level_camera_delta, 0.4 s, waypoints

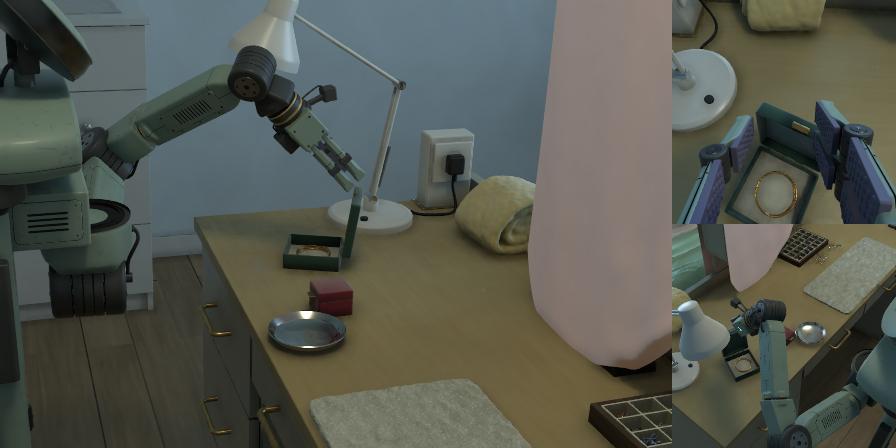R 34 546 1677, 64 73 25, 36 0 -93, 50. Camera 1464, 1 36 93, 100 -4 0

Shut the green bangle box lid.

R515500498500500500500
